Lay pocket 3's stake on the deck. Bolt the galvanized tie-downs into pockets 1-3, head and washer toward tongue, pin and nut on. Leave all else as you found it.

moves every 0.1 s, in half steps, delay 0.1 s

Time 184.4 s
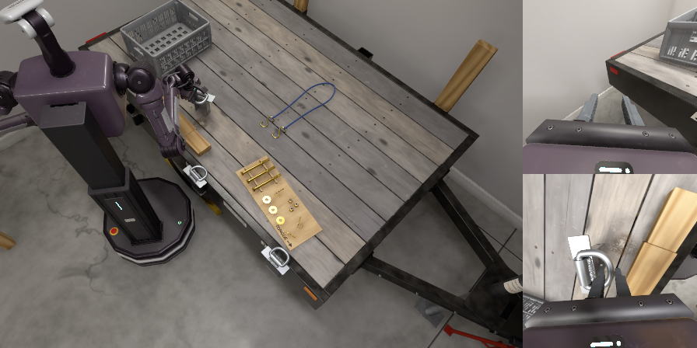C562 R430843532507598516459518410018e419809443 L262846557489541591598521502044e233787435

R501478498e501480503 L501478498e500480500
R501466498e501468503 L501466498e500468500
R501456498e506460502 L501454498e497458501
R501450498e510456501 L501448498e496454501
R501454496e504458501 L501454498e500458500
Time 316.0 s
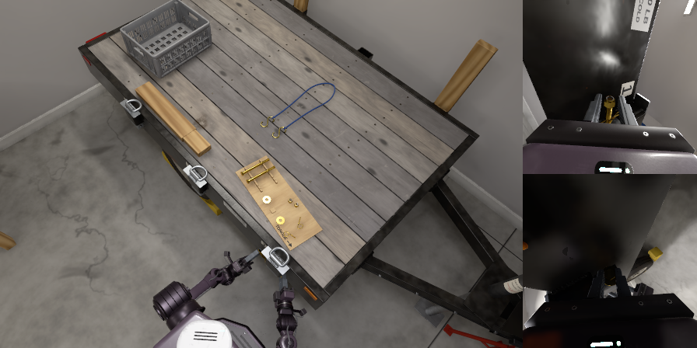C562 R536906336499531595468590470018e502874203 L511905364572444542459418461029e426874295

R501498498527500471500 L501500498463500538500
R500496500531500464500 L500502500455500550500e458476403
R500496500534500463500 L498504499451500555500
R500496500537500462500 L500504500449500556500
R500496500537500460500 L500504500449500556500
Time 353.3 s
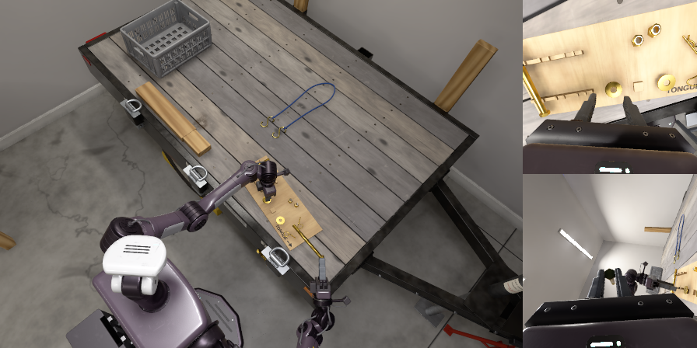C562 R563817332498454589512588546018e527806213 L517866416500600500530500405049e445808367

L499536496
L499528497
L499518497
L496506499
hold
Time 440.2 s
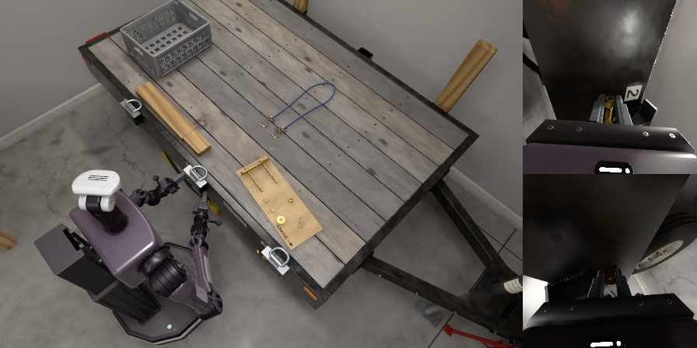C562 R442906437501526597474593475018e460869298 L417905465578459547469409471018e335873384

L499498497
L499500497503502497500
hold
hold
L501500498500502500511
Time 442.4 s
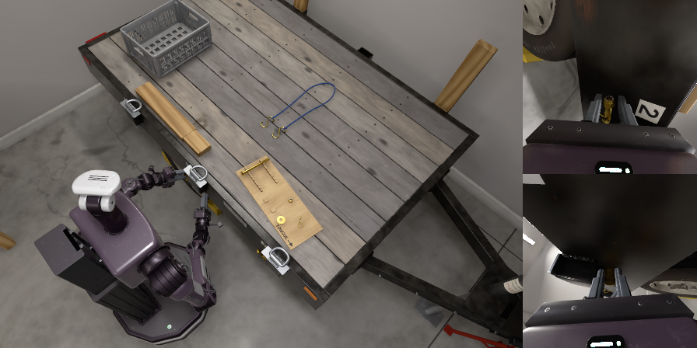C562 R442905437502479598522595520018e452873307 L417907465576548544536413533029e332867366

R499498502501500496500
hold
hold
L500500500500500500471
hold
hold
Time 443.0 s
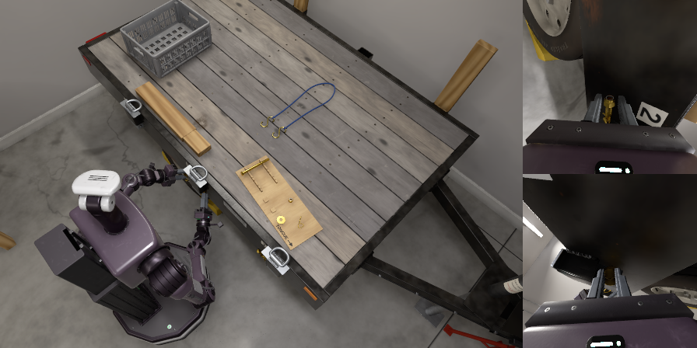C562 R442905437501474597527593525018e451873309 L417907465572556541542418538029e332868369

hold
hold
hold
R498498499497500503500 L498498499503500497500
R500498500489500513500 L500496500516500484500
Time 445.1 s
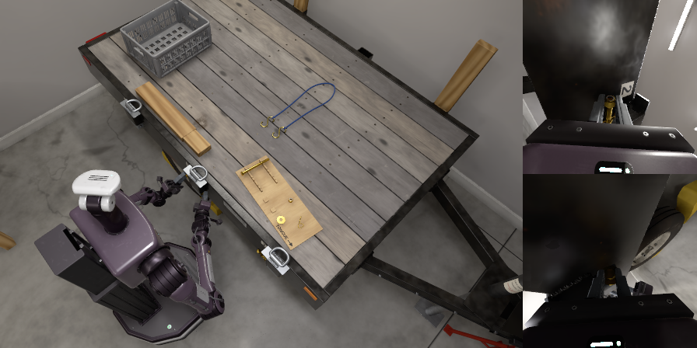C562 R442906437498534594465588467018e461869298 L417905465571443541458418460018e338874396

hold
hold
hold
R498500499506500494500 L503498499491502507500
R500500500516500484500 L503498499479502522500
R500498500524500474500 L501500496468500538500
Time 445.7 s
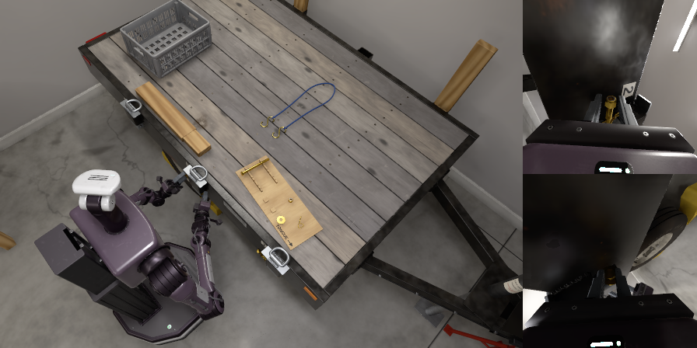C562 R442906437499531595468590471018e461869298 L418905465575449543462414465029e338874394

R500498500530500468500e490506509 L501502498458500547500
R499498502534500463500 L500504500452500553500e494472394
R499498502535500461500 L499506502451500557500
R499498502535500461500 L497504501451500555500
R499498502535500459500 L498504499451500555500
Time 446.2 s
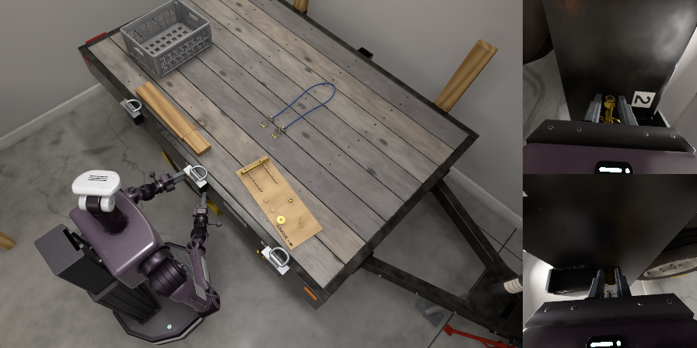C562 R442906437504499600500600501018e457871301 L418906465585510552508400506029e336868366

R499496502532500462500 L499504497454500552500
R499496502525500471500 L499502497461500544500
R499498502515500480500 L497502497475500529500
hold
R500498500
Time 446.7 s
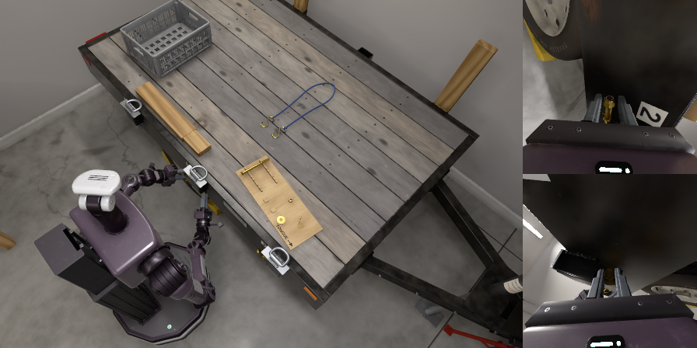C562 R442905437500474597526593525018e451873309 L417907465572556541543418538029e334868368

L500500500500500500500
hold
hold
L499498497500500500471
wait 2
R498498499501500498500
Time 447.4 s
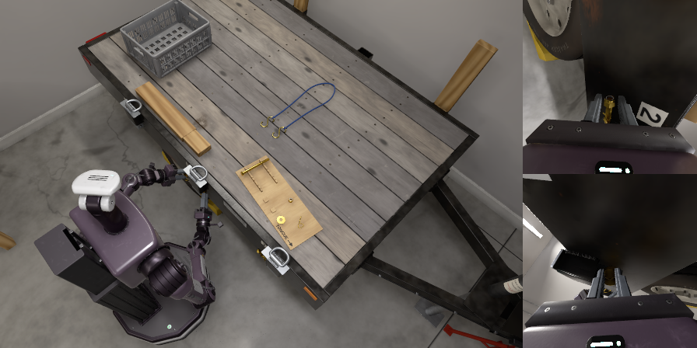C562 R442905437501475597526593524018e451873309 L417907465572557541543418538029e334869368

hold
hold
R499498502495500507500 L503498499507500492500
R499500502486500516500 L503498499521500478500
R498500499476500526500e522494474 L503496499533500465500
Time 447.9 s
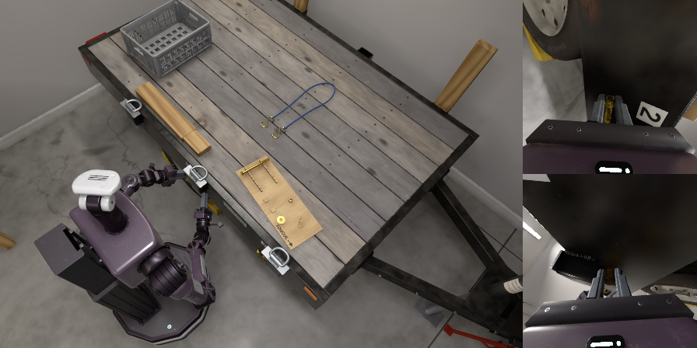C562 R442905437501478597524595521018e452873309 L417907465574551543539414534018e334868367

R498500499469500534500 L503496499542500453500
R497500501467500539500 L503494499548500447500
R497500501467500541500 L501494498551500444500
R498500499467500541500 L501494496549502443500
R498500499467500539500e519490488 L501494496549502445500
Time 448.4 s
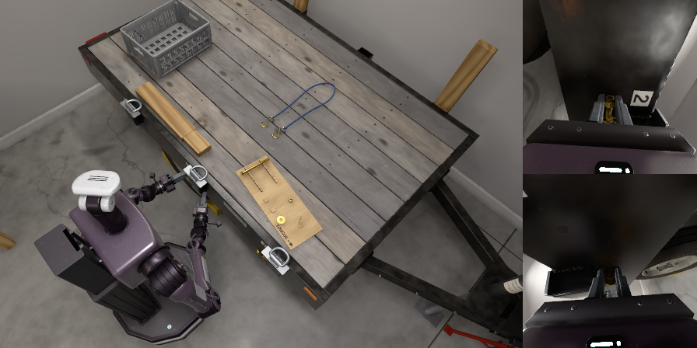C562 R442906437504510599491599490018e457871300 L417905465584490553493401492018e336869367

R498500499470500536500 L501494496544500452500
R497500501476500532500 L499496496535500459500
R498500499484500522500 L499496497525502471500
R498500499492500510500 L499498497511502487500
hold
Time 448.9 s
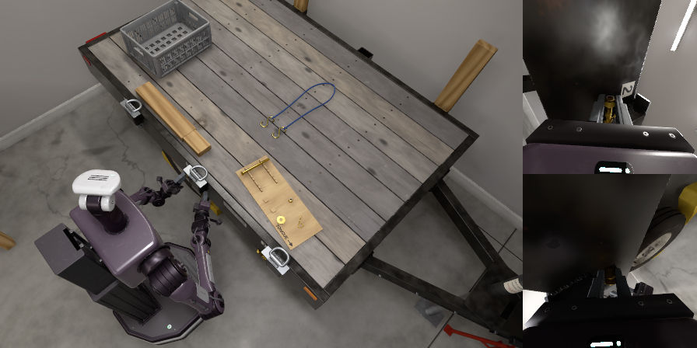C562 R442906437499534594465588468018e461869298 L417905465572444541458418461018e338874395

L499498497500500500500
hold
L500498500500502500511
hold
L498498499501500498500
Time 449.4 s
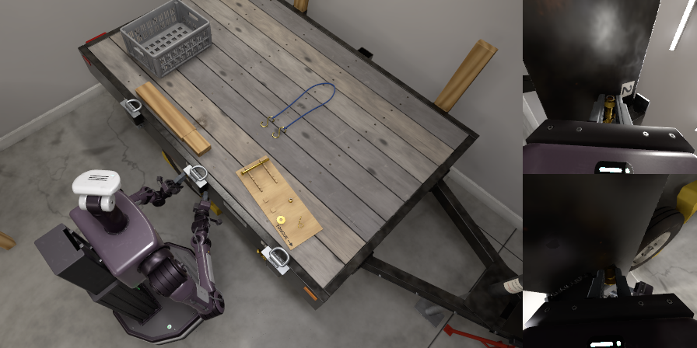C562 R442906437499534594465588467018e461869298 L417905465572444541458418461018e338874396

hold
hold
hold
R500500500506500496500 L503500499494500506500
R500500500513500486500 L505500498483500519500
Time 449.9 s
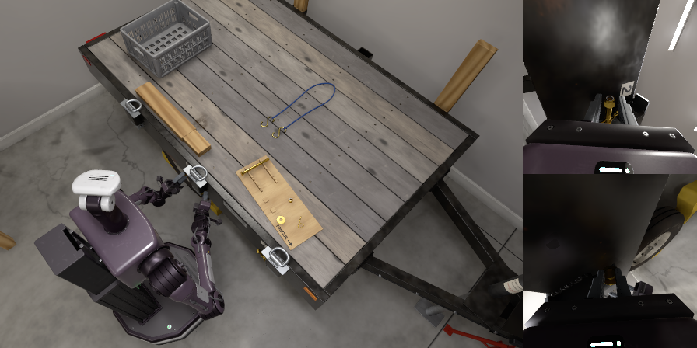C562 R442906437498534594465588468018e461869298 L417905465572444541458418461029e338874397

R500498500521500478500 L503500497469502534500
R500498500528500469500e490506509 L498502499461502544500
R500498500533500465500 L498504499457500551500
R499498502535498461500 L500506500451498555500e498470408
R499498502535500461500 L497504501449498556500
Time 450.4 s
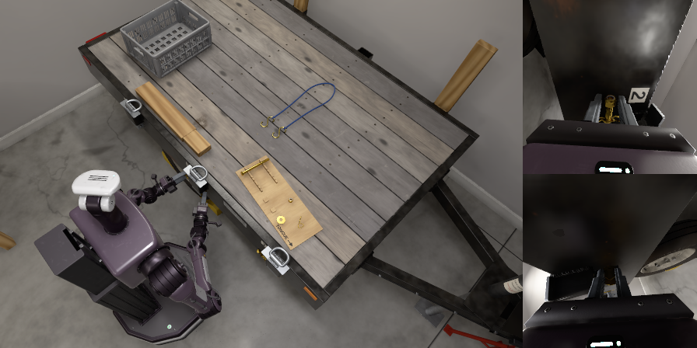C562 R442906437504509600491599492018e458870299 L418906465585491552493400493029e338871371

R499498502535500461500 L498504499449500556500
R498496499532500462500 L498504499454500554500
R498496499528500467500 L499504497461500546500
R497498501521500478500 L499502497472500533500
R499498502510500489500 L497500497486500516500
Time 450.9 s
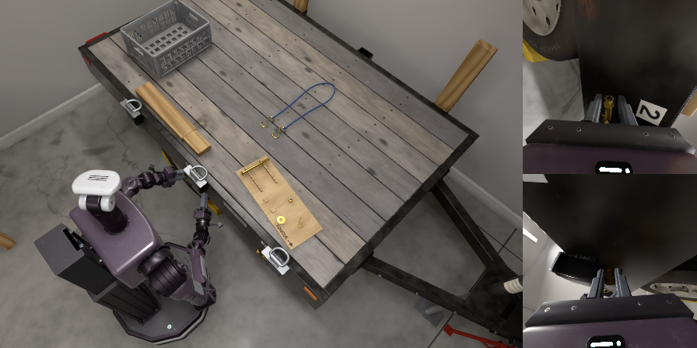C562 R442905437501477597524594522018e452873308 L417907465574551543539415535029e336868365

hold
hold
hold
L500500500500502500471
hold
R498498499 L500498500500500500500
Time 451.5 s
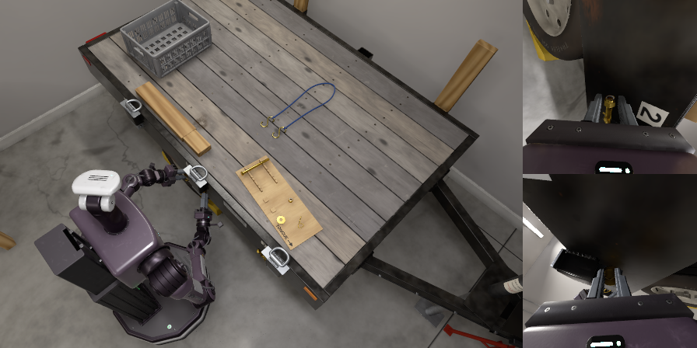C562 R442905437501474597527593525018e451873310 L417907465572556541543418538029e336869367

hold
hold
hold
R500498500497500503500 L501498498504500495500
R499498502490500511500 L501498498515500482500
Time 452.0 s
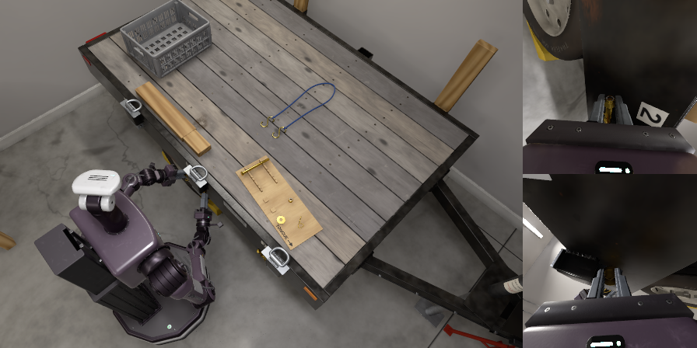C562 R442905437501475597527593524018e451873309 L417907465572556541542418538018e336869367

R499498502479500522500e521494478 L501496498528500467500
R498500499472500533500 L503496499541500455500
R498500499467500539500 L503494499547500449500
R497500501467500541500 L501494496549500445500
R498500499465500541500e522490480 L501494496549502445500
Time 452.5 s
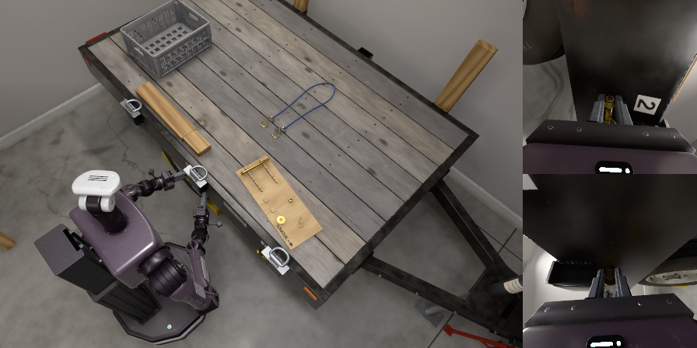C562 R442905437504497600505600503018e456872302 L418906465584516552512401510018e337867363

R498500499467500539500 L501494496549502445500
R497500501470500538500 L501494496546502448500
R497500501474500533500 L501496496538502458500
R498500499481500525500 L499496496530500468500
R498500499491498514500 L499498497517500483500
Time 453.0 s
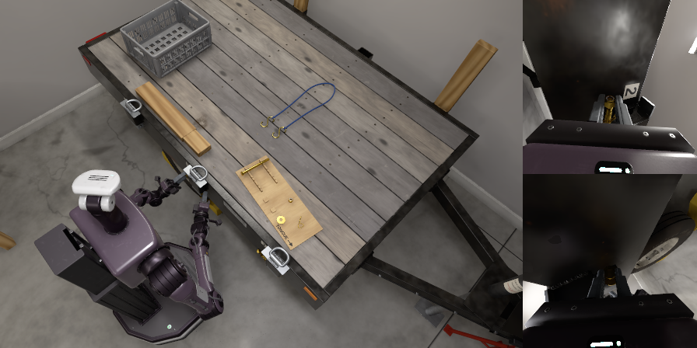C562 R442906437500530595470591472018e460869298 L417905465576452545464413467018e338874389

R498500499498498506500 L501500498504502495500
R498500499499500502500 L501500498
hold
hold
L499500497500500500511
hold
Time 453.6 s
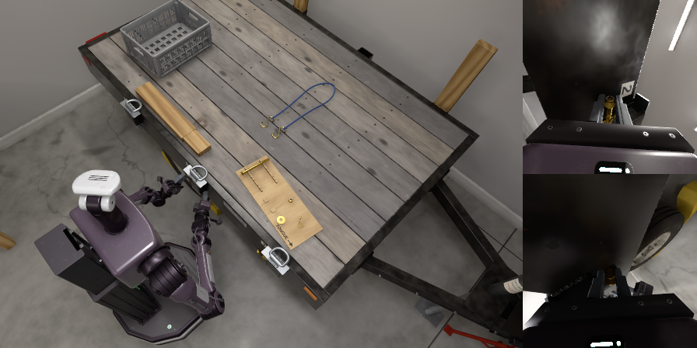C562 R442906437498534594465588467018e461869298 L417905465572443541458418461018e339874397

hold
hold
R498500499503500499500 L500498500497502503500
R500500500510500489500 L502498501486502516500
R500498500520498479500 L504498499473500529500
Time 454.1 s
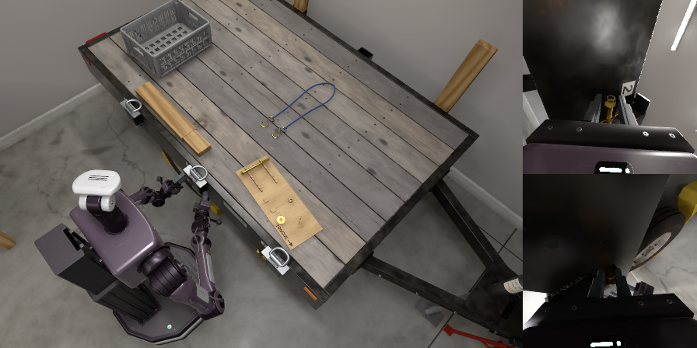C562 R442906437499533595466589469018e461869298 L418905465574447542460416463029e339874396

R498498499527500471500e491504507 L501500498465500541500
R498498499531500464500 L498502499458500549500
R499498502534500463500 L498506499452500553500
R499498502535498461500 L500506500451500555500e485472433
R499498502535500459500 L499504502451500557500e466480471
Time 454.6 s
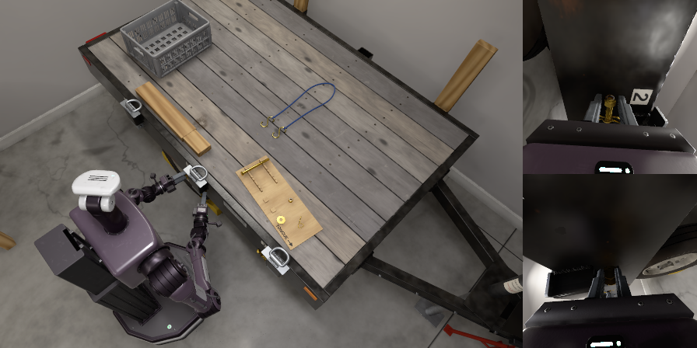C562 R442906437504504600496600497018e457871300 L418906465585501552501400501029e340870367

R499496502535500461500 L498502499451500555500
R498496499528500467500 L497502497458500547500
R498498499522500474500 L499502497468500538500
R498498499514500484500 L499502497481500523500
L498500499493500508500
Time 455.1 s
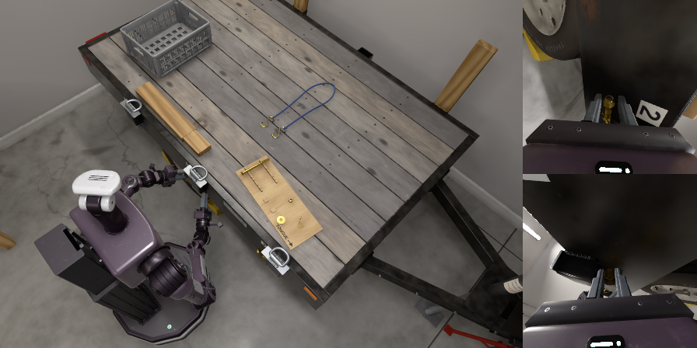C562 R442905437501475597526594524018e452873309 L417906465573555542542417537029e334868367

hold
L499500497
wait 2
L501500498500500500471
hold
L500498500
hold
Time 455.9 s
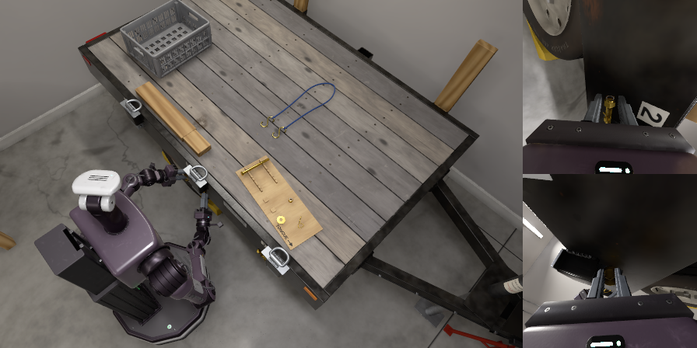C562 R442905437501474597527593524018e451873310 L417907465572557541543418538029e335869368

hold
hold
R500498500496500505500 L501498498506500494500
R499498502487500514500 L501496498520500479500
R500500500477500524500 L501496498531500464500
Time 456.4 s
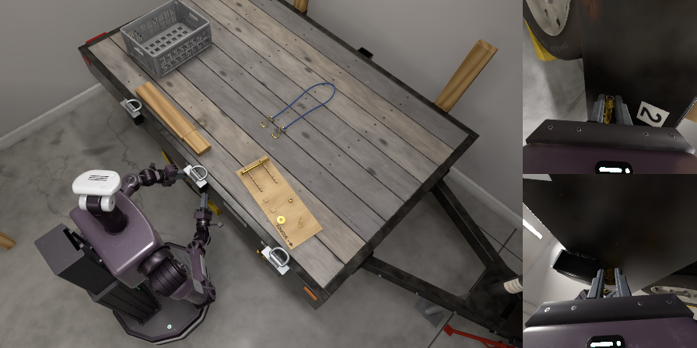C562 R442905437501476597525594523018e452873309 L418907465573554542541417537018e335869367

R500500500471500534500e523490472 L501496498542500453500
R499500502467500539500 L501494498548500447500
R497500501467500541500 L501494498549502445500
R498500499467500539500 L501494498549502445500
R498500499467500539500 L501494496548502447500
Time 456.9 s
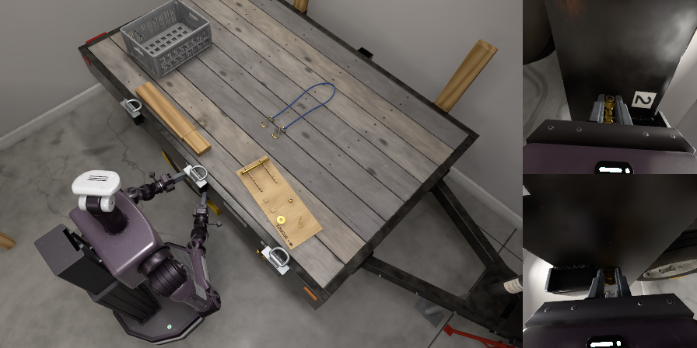C562 R442906437504506600495600494018e457871301 L418906465585498553499400498018e336869366

R498500499468500538500e521492495 L499494496544500452500
R498500499474500531500 L499496496536500457500
R498500499484500522500 L499498497528502469500
R500500500492500512500 L498498499
hold
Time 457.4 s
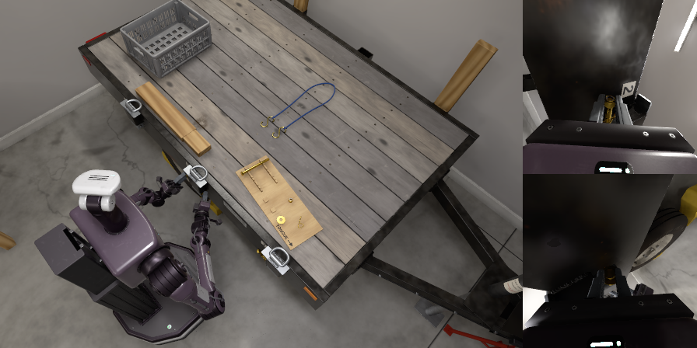C562 R442906437499533594466589468018e462869298 L418905465572445541459417462018e339874396

R500500500 L499500497500500500500
hold
hold
L498500499500500500511
hold
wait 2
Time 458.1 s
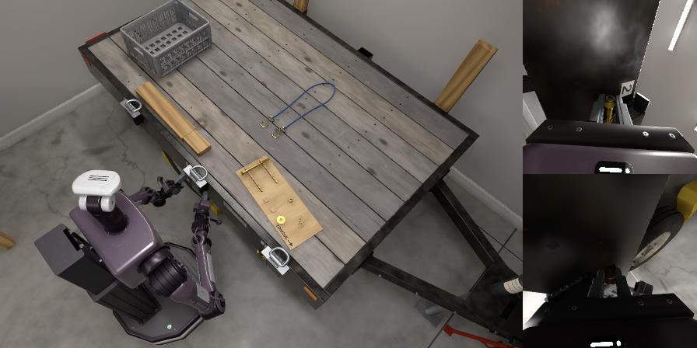C562 R442906437498534594465588467018e462869299 L418905465571443541458418460018e339874397

hold
hold
R500500500503500497500 L503498499494500504500
R500500500513500488500 L505498498483500519500
R500498500522500478500 L503500499472502533500
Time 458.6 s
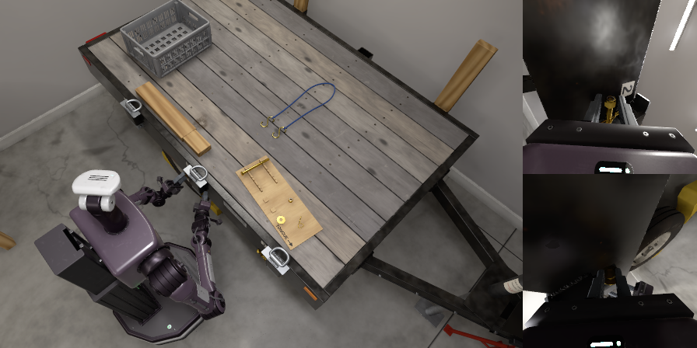C562 R442906437498533594466588468018e462869299 L418905465572445542459417462029e339874395

R498498499528500469500 L499502497462502542500
R498498499531500464500 L498504499455500550500e498474385
R499498502534500463500 L498504499451498555500
R499498502535500461500e486508527 L499504502451498555500
R499498502535500461500 L499504502451500555500
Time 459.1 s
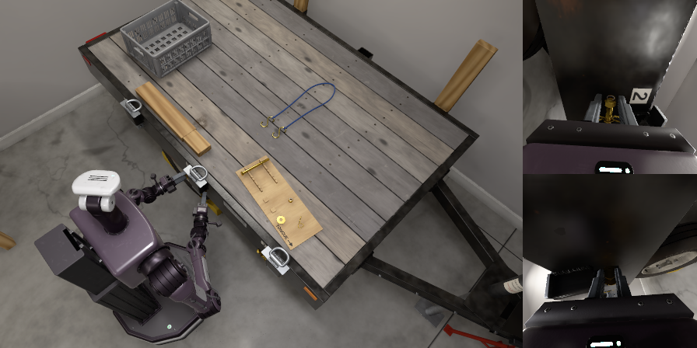C562 R442906437504502600498600498018e456871302 L418906465585504553503400503029e338868363

R499496502534500463500 L498504499452500553500
R498496499528500467500 L497504497459500545500
R498498499521500476500 L499502497469500536500
R498498499511500487500 L499500497485500520500
hold
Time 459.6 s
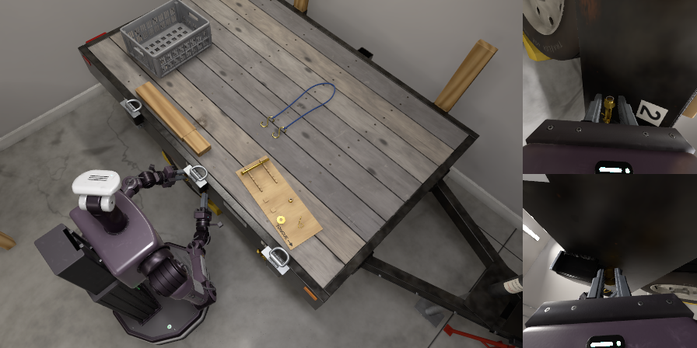C562 R442905437501475597526594524018e452873309 L417907465573554542540416537029e337869366

hold
hold
L501500498500502500471
hold
L498498499500500500500
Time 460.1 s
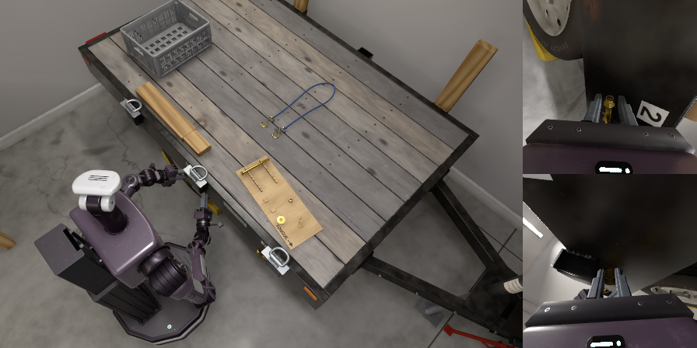C562 R442905437501474597527593524018e452873310 L418907465572556541543418538029e336869367

hold
hold
hold
R500498500499500502500 L501498498503500497500
R500498500493500508500 L501498498510500489500
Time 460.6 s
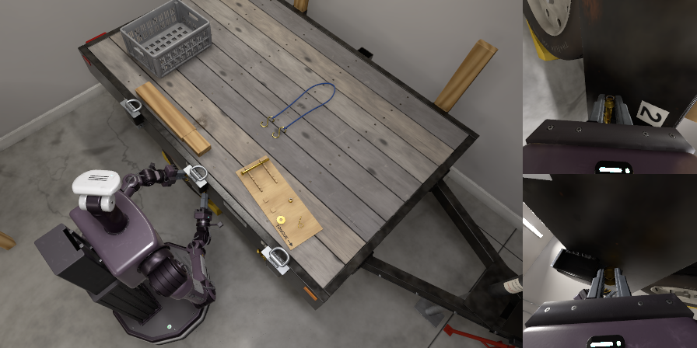C562 R442905437501475597527593524018e452873309 L417907465572556541543418538018e336869366

R498498499486500516500 L503498499521500478500
R498500499479500522500 L501496498528500467500
R498500499476500528500e519492477 L501496498535500461500
R498500499474500531500 L500496500537500460500
R499500502474500531500 L501496498537500460500
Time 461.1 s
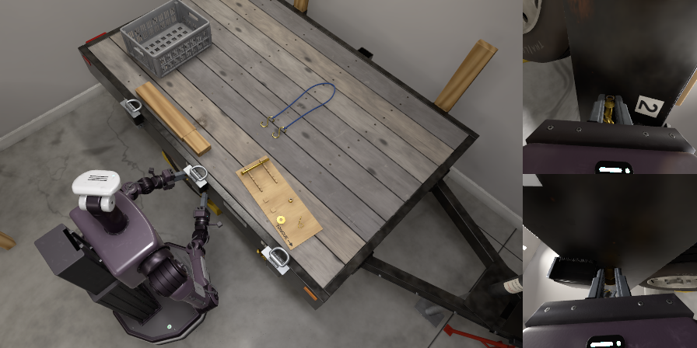C562 R442905437504491600512599509018e455872304 L418906465582528550521404518018e337867362

R500500500477500530500 L501496498535500459500
R498500499477500530500 L501496498535502459500
R498500499474500531500 L501496498535502459500
R500500500474500531500e518492496 L501496496535502459500
R500500500475500529500 L501496496535502459500
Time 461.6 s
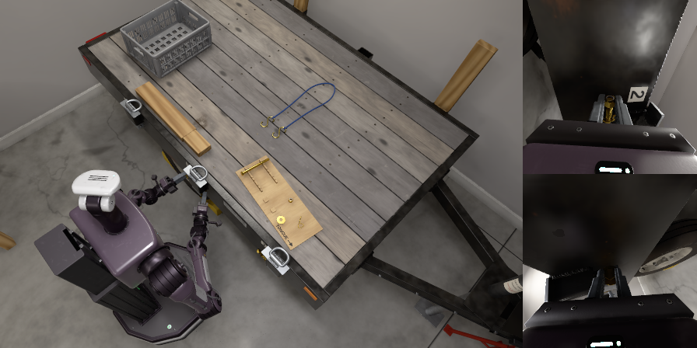C562 R442906437503518598483597483018e459870299 L418905465582475551482403482018e338872374

R499500502476500528500 L501496496535502461500
R497500501481500525500 L501496498528502467500
R498500499486500521500 L499498497521502476500
R500500500491500514500 L499498497513500488500
L499498497506500496500
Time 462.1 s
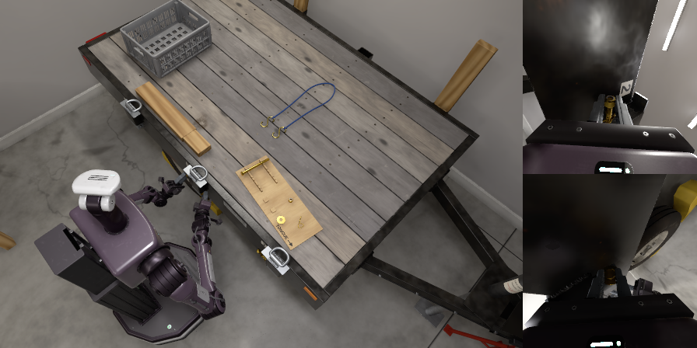C562 R442906437497537593462585464019e462869299 L418905465568437538453423457018e341874403

R500500500499500502500
hold
R498500499499500502510
hold
hold
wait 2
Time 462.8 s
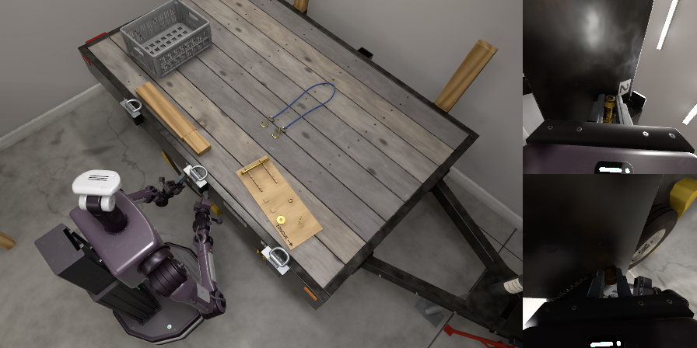C562 R442906437496538592460584463024e462868299 L417905464567435537452425455018e342874405

hold
R499496497
R499494491
R501492484 L500498500
R503488473 L497498501
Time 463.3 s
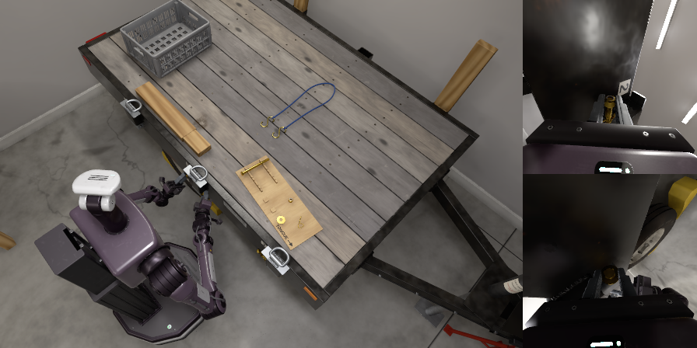C562 R442906436495539592460584463030e463868298 L417905464566435537451425455018e342874405

R501484466e514488471 L495498502
R500488470
R501492479 L498498499
hold
hold
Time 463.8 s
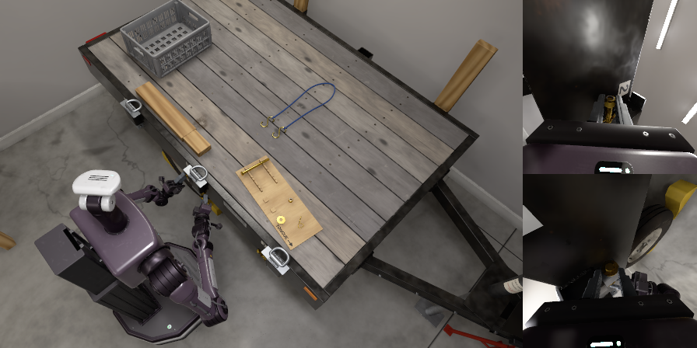C562 R442903429495539592460584463030e465866292 L417905465567435536451425455018e342874405

hold
hold
hold
L498498499
hold
hold
R499498497500500500506 L498498499500500500512
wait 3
L498498499
hold
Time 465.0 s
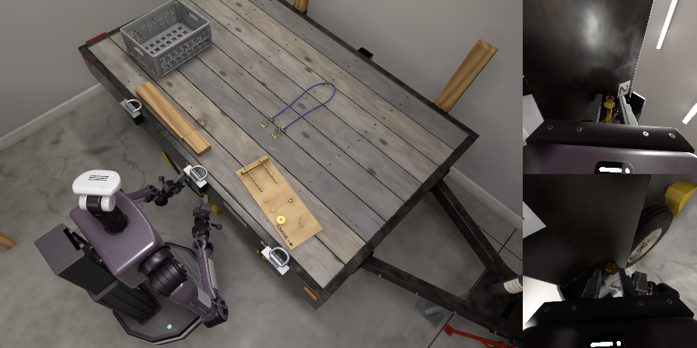C562 R442902429496539592460584463036e465866291 L417904465567435537452425455030e342874405

R501496498 L499500497
R503486497500502500500 L491506495
R504472495500506500500 L482514490502500501500
R507448492502510501500 L471526481503500503500
R513424488502514501500 L466530476504498508500
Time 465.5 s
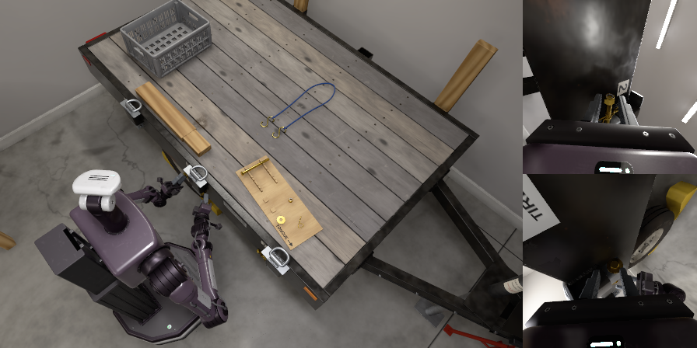C562 R443898428498539592458583464036e465865291 L414907464567435536452425455030e341874406

R517402483502518501500e502494488 L474520476511496518500
R524388481504522501500e502496494 L484506478517494529500
R534382480503526503500e497502503 L485502476523490542500
R549386481503530503500e493508514 L483502471528488552500
R567396483504532506500e496508524 L476500464531488557500
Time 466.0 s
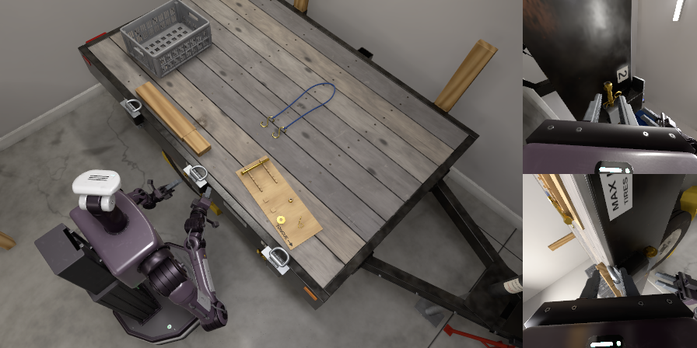C562 R451869424517537591450583475036e465865288 L408911457581451532477423441030e330871400

R586406485506536506500e503508533 L471502462531486557500
R602420487506538508500e508506539 L471504462531486557500
R612434488505538510500e510504537 L472502465531486557500
R619444486507538511500e513502536 L474502470531486557500
R622454483508540513500e511502536 L480502478531486557500
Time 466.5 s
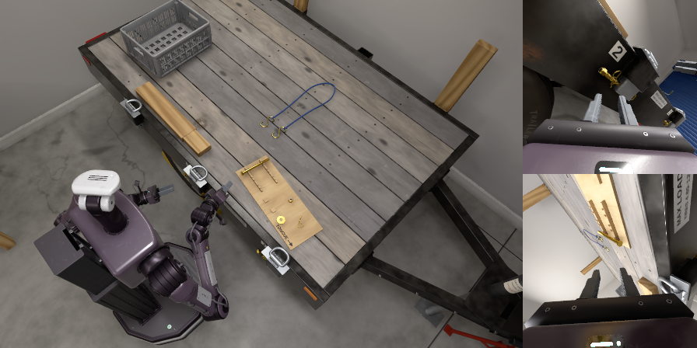C562 R477847420544536582439579498036e466866296 L400912448593492535525445420030e311859378

R625464480509540518500e506502538 L491502490533488558500
R626472478510540520500 L504502501533488558500
R627482474510540520500 L518502515531486557500
R628490473511542523500 L527502526530486555500
R626504472514542528500 L531500532524488546500
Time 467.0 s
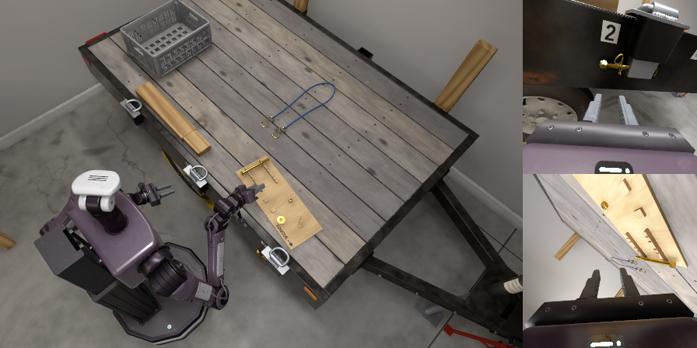C562 R512839414565540564431565530036e465868307 L401913448582529550554494416030e305849364

R624516473514542532500 L529500531518490538500
R619530474517542536500e499492563 L522500522514494526500
R614540476518542538500 L512498513507496515500
R606554482521540543500 L505498504504498508500
R592562490523538544500
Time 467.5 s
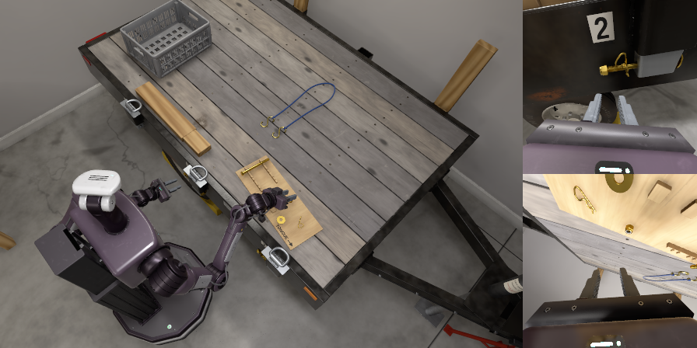C562 R546847408570556544432533566036e463867325 L407913455568542560557521420030e311854363

R572558495520532539500
R554548498517524531500
R534532499512516521500
R519518500507510511500
R509506499503504503500
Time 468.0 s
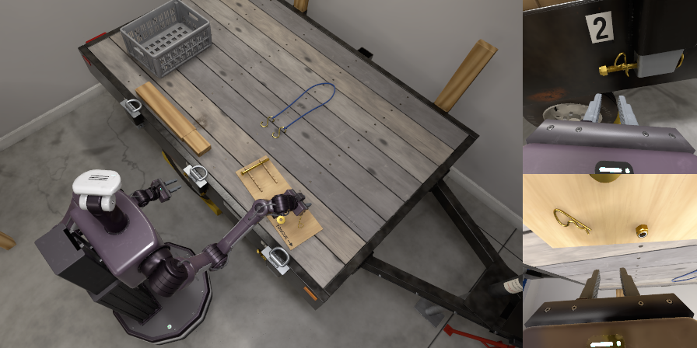C562 R562861407560570538445501583036e462861343 L407913455568542560557522421030e311854363

R501500498
R498498499500500500500
hold
B500501500
B498506500
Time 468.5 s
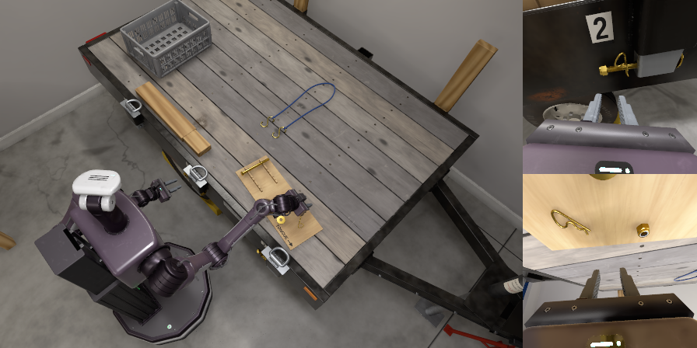C562 R563861407560571538446500584036e462860345 L407913455568542560557521421030e311854363

B494514499
B489524499
B485534499
B482541499
B480547499
